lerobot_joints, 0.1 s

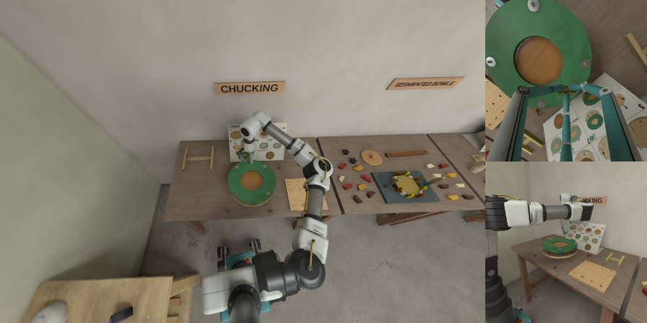R joints 91 35 -76 79 -94 103 -145, 600 -139 167, -1 0 -100, 99 14 -1, 10, tips 0 -10 198, 9 6 199, -11 7 198. Torso joints 331. Base. Head -10 58. Camera 91 -20 1007, 52 -9 -85, -17 -98 0
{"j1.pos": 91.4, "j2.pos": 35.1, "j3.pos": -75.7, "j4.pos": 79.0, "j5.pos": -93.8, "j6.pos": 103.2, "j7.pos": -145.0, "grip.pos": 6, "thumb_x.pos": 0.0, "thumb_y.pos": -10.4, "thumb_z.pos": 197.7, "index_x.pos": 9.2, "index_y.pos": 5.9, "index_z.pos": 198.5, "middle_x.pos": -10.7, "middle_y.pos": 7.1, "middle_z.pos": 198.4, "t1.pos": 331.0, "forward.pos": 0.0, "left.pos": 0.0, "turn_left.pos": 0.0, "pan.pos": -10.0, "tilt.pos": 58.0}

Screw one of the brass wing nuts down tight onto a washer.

{"j1.pos": 92.9, "j2.pos": 27.3, "j3.pos": -78.0, "j4.pos": 72.6, "j5.pos": -93.7, "j6.pos": 101.2, "j7.pos": -159.3, "grip.pos": 0, "thumb_x.pos": 0.0, "thumb_y.pos": 1.9, "thumb_z.pos": 193.3, "index_x.pos": -10.8, "index_y.pos": -3.6, "index_z.pos": 190.1, "middle_x.pos": 9.9, "middle_y.pos": -3.8, "middle_z.pos": 189.4, "t1.pos": 331.6, "forward.pos": -0.1, "left.pos": 0.1, "turn_left.pos": 0.0, "pan.pos": -9.9, "tilt.pos": 58.0}
